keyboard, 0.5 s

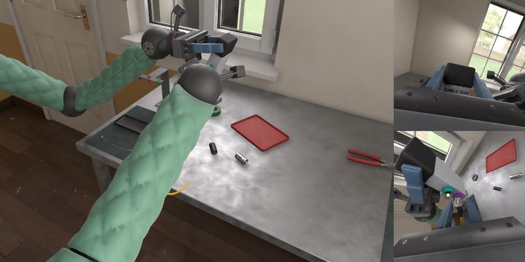R 12 372 705, 3 43 90, 54 75 -37, 31. L 69 288 747, 86 -17 -47, -49 -7 -87, 60. Camera 1578, 0 60 80, 100 0 0

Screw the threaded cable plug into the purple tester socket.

R> a2 r1 w1 k28 q5 l48 L> x10
